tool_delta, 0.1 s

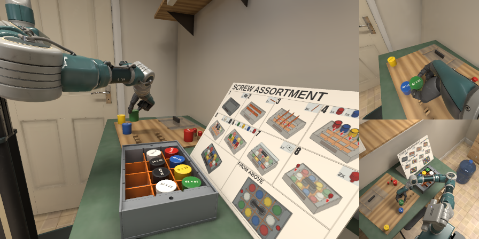R -196 153 755, -52 82 25, 45 2 89, 24, tips 15 20 124, 15 73 125, 7 45 63, -10 42 57, -22 42 51. Base. Camera 1162, 1 25 97, 100 -3 0

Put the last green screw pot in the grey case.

R470459479500501500485t502517497i502483497m500500500r499501499l501499501 B500500500
